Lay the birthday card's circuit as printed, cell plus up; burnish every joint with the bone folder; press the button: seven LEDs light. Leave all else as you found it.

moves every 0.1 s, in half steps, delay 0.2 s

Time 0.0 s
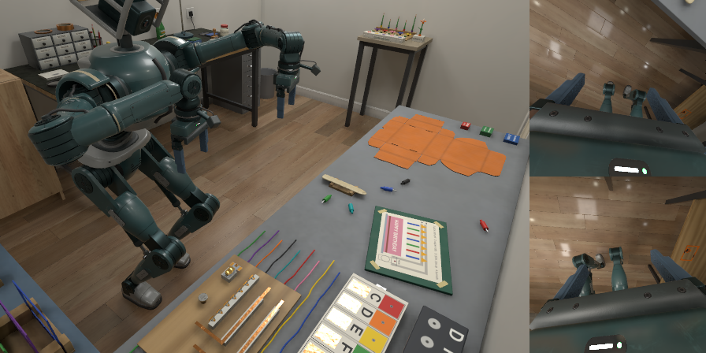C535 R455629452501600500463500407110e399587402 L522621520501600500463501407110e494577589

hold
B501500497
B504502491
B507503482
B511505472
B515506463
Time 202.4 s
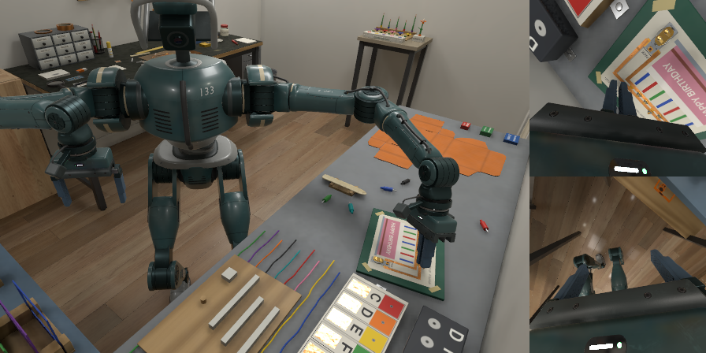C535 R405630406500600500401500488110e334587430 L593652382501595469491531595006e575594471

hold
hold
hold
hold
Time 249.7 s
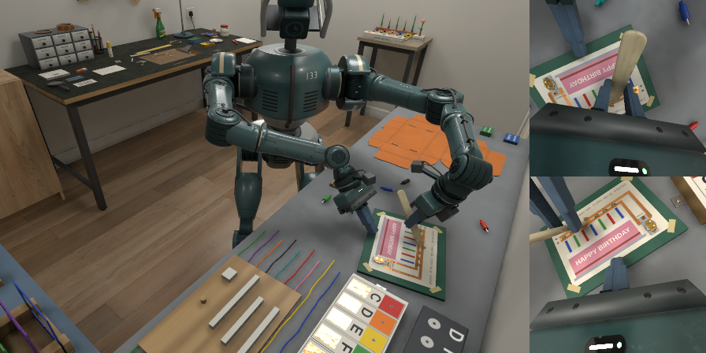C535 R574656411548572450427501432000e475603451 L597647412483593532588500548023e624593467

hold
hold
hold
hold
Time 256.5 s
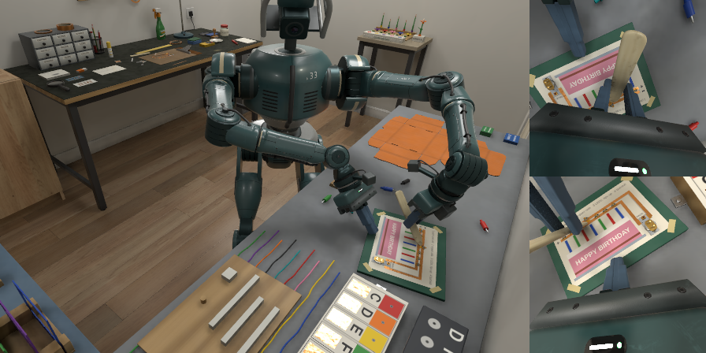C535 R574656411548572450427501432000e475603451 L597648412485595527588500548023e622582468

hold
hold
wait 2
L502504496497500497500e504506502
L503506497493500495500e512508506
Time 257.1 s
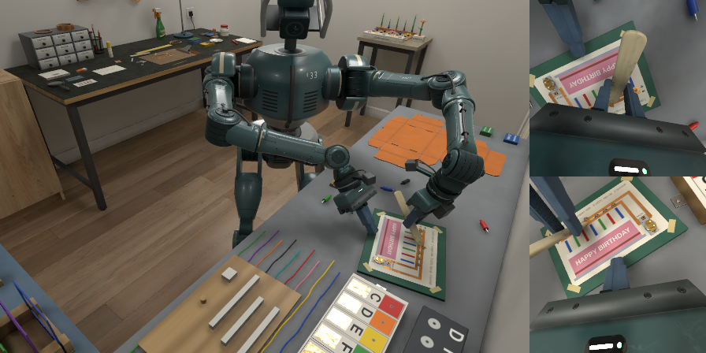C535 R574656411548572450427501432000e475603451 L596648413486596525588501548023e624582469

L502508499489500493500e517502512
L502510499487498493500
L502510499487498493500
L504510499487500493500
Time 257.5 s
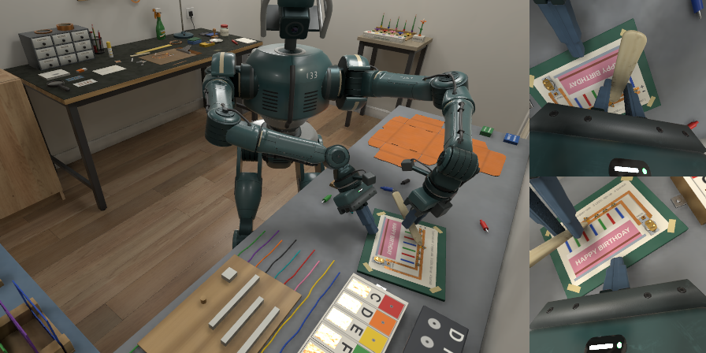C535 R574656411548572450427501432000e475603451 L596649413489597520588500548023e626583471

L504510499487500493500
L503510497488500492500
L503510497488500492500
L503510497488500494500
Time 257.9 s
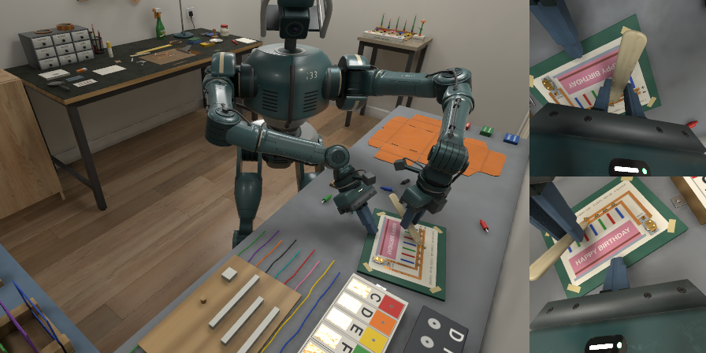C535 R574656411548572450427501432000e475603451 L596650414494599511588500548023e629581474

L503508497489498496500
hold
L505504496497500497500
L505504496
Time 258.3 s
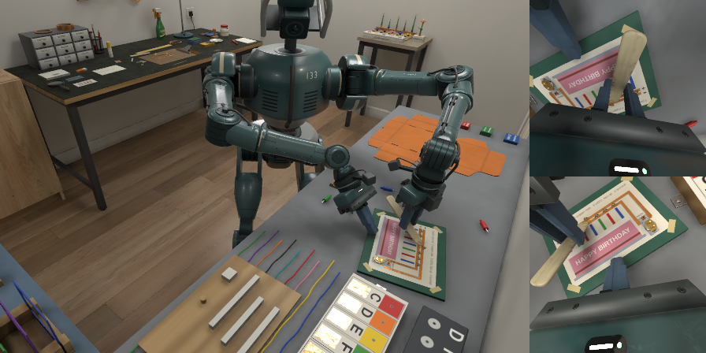C535 R574656411548572450427501432000e475603451 L595651414497600504588501548023e631580476

hold
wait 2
L505504496499500498500
L505506496493500495500
L503510497489500493500
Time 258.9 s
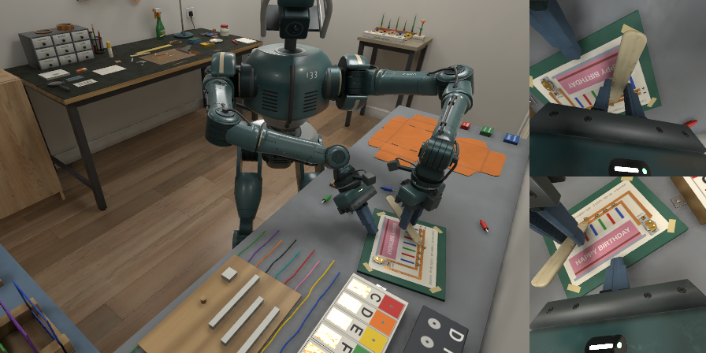C535 R574656411548572450427501432000e475603451 L596652414498600503588500548023e631580476

L503510497488500492500
L503510497488500492500
L503512497487500493500e510504510
L503512497487500493500e513510510
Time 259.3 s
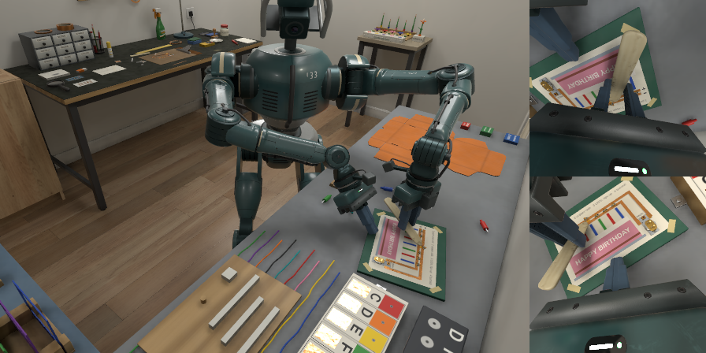C535 R574656411548572450427501432000e475603451 L595653415503600497588499547023e632579477

L503510497488500494500
L502508499492500496500
hold
hold
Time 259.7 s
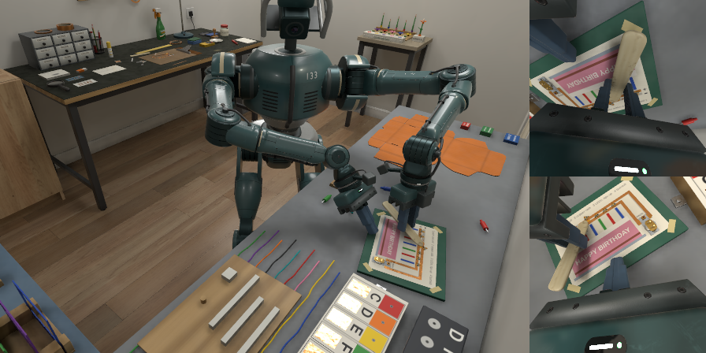C535 R574656411548572450427501432000e475603451 L596654414507599487588500547023e634580479

hold
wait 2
L500500500503498500500
L499498498505498503500
L497494500507500505500
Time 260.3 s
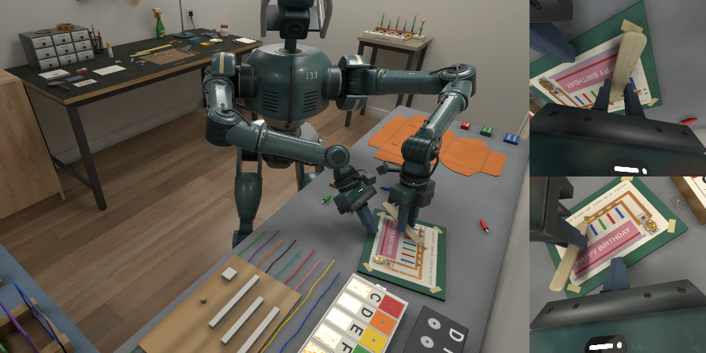C535 R574656411548572450427501432000e475603451 L596654414508599486588500547023e635580479

L498490501508500507500
L497486503509500505500
L497484503511500504500
L497490503508500504500
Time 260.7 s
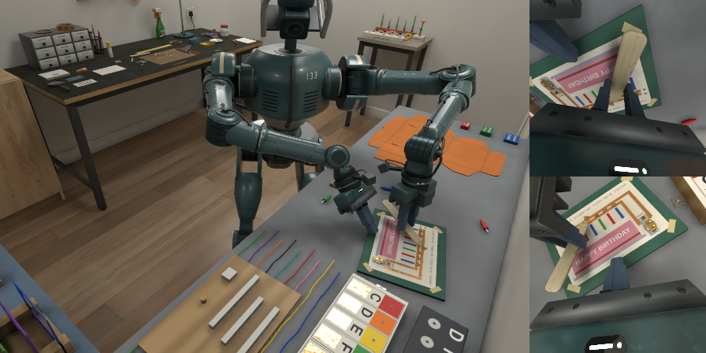C535 R574656411548572450427501432000e475603451 L595653415505599490588500548023e635580479

hold
hold
hold
hold
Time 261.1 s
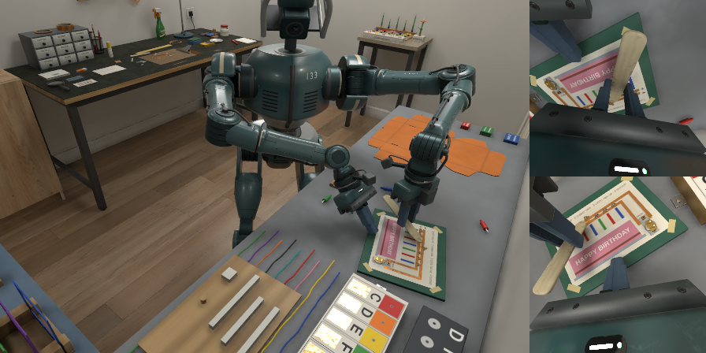C535 R574656411548572450427501432000e475603451 L595651415502600496588500548023e634580478

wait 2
L505488503
L510474512
L515462529497498500500
L519460549495494497500
L519470572492488493500e543486563
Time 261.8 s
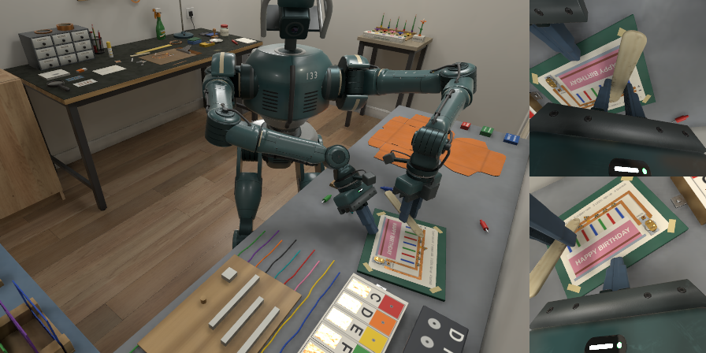C535 R574656411548572450427501432000e475603451 L596647417502600495588500548023e635579480

L516484590491484492500e545492572
L509494598488482492500
L498496599488482492500
L477500593488480489500
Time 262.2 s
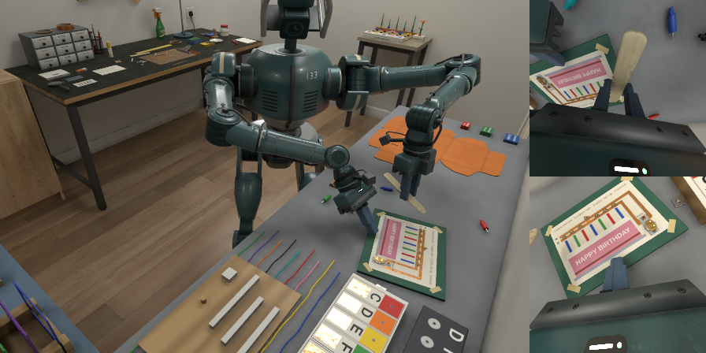C535 R574656411548572450427501431000e475603451 L599641434508599488583500556023e644577493

L453502582487480487500
L430506563489480486500e465458456
L417508546490482488500e434442424
L408510535491482489500e409438406
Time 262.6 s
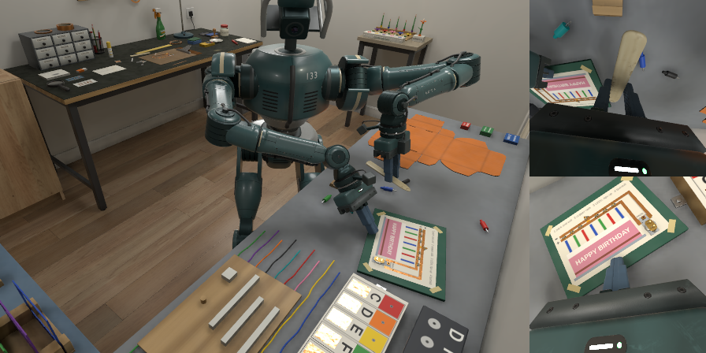C535 R574656411548572450427501432000e475603451 L593641452518596479574501567023e648578501

L407514531492484491500
L422524524494486492500
L441536516493490495500
L468538508496494498500
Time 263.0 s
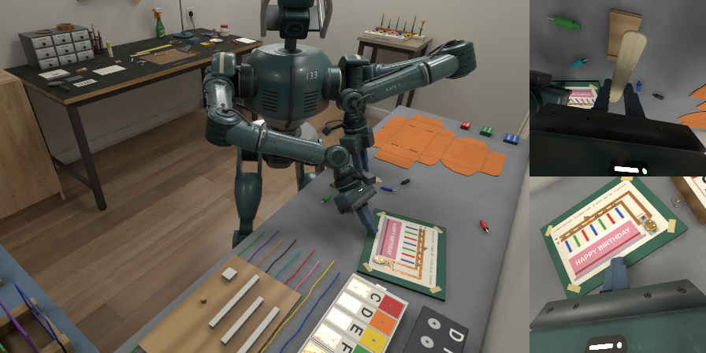C535 R574656411548572450427501432000e475603451 L574643460529593476566499575023e630565483

L487532503
L497518500
hold
L502502499
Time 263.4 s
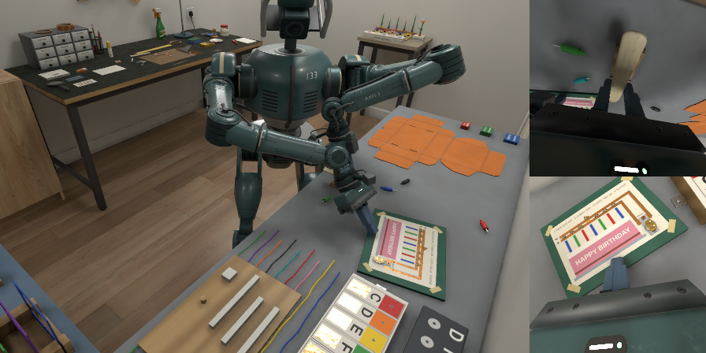C535 R574656411548572450427501432000e475603451 L568650462531591474563500578023e617566472

hold
hold
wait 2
L503510503
L505522506500498500500
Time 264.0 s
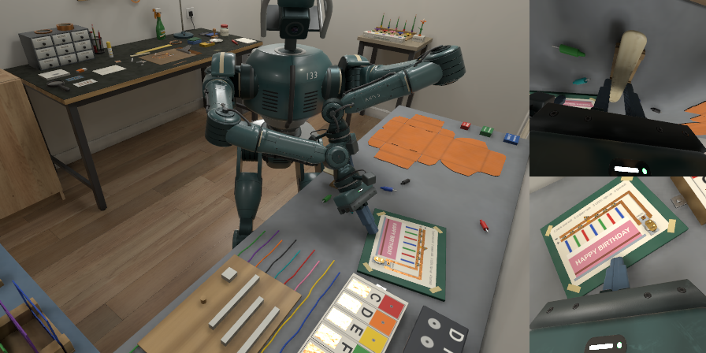C535 R574656411548572450427501432000e475603451 L568650462531592474563500578023e617566472

L507524505
L504520502
L503518500
L500516500
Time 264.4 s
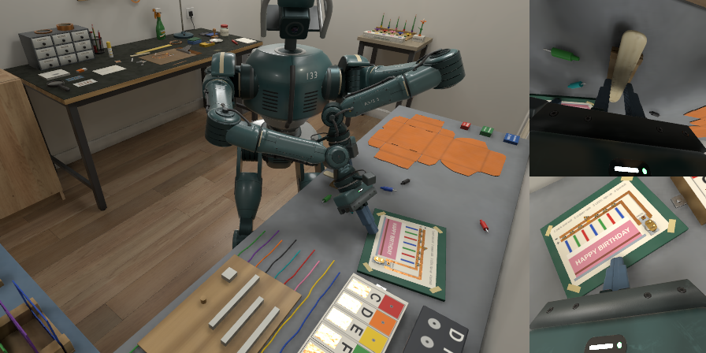C535 R574656411548572450427501432000e475603451 L569654463531591475562500578023e617568470

hold
L502502499500500500515
hold
hold
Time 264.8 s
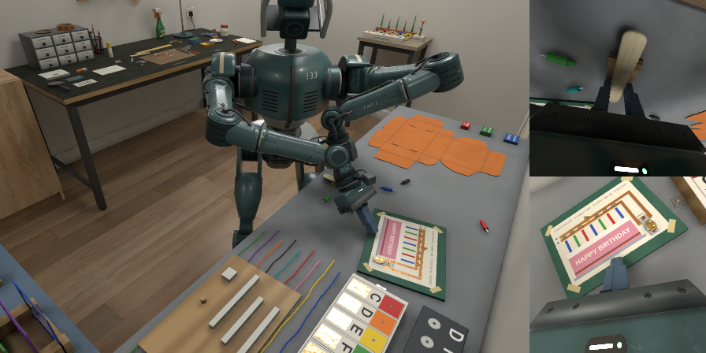C535 R574656411548572450427501432000e475603451 L569657463531591475562500578024e616570469

hold
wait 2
L499486498e498484507
L502470499500500500462
L515454493501496502500
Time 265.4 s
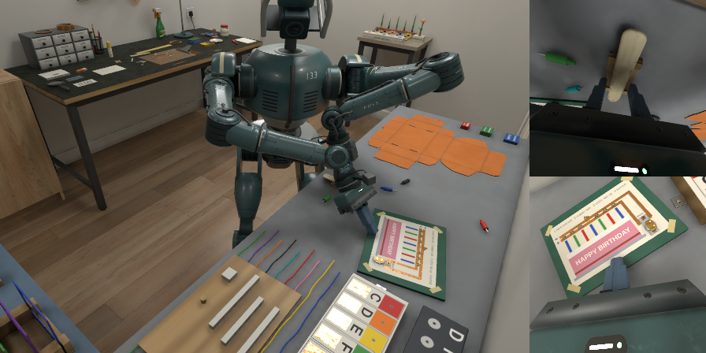C535 R574656411548572450427501432000e475603451 L569657463531591475562500578038e617570469

L533450484503492503500
L559460471503484507500
L581478463504478512500
L591490457503476513500
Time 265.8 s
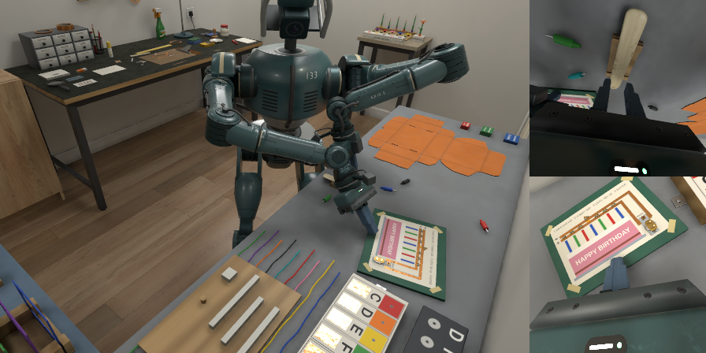C535 R574656411548572450427501432000e475603451 L572648462531592476560501580021e623565476

L588492450503476513500
L581494441503474513500e554550552
L572498430501474514500
L560502418501472514500
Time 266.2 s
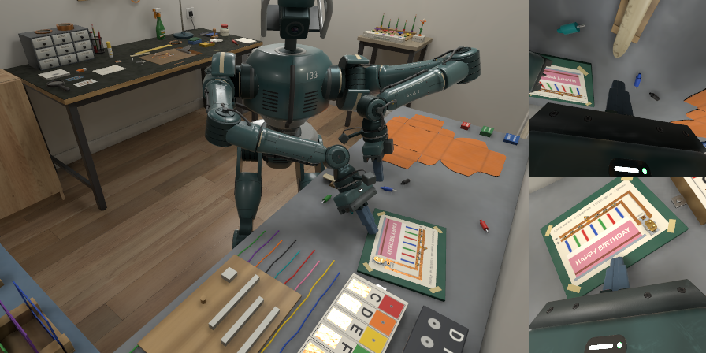C535 R574656411548572450427501431000e475603451 L590644453525595483546503589000e641572492

L544504408500472516500
L525510400498474514500
L510512397498476514500e467496449
L500514395496476514500
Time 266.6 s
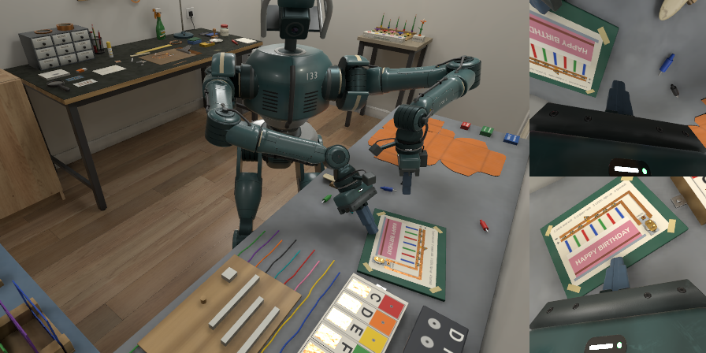C535 R574656411548572450427501432000e475603451 L603644436517598489526506596000e646579494

L496514393496476514500
L495516394496476514500
L494516397494478512500e450516440
L496524411493482511500e453518448
